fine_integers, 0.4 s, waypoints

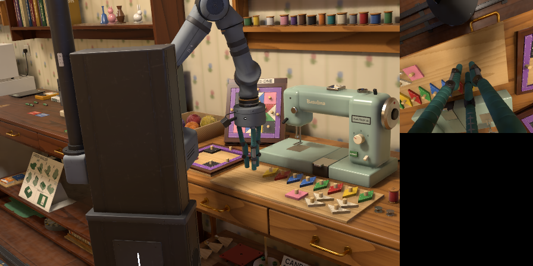R 332 -216 828, 0 0 -100, 13 99 0, 22. Base. Camera -1140 -462 1376, 93 26 -28, 25 -97 -8
33178,-21645,82771,2056,31306,-21,2163,0,0,0

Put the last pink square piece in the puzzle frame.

23532,-33978,82782,2207,31297,-37,2163,8,21,-1
